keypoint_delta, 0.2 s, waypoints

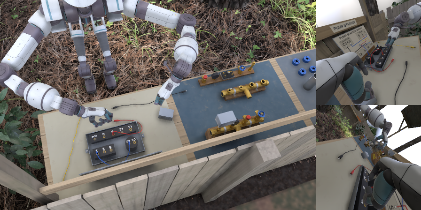R -213 1620 674, 37 85 -36, 92 -28 28, 12, tips 24 35 133, 26 81 135, 9 54 93. L 103 1544 808, -23 97 -5, 42 14 90, 12, tips 24 -35 133, 26 -81 135, 9 -54 93. Base. Camera 1701, 6 89 45, 100 -6 0

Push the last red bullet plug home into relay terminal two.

R495484499481517534483516519t500499500i499500500m500500500 L434509479527505499513504497t500500500i500500500m500500500 B500500500
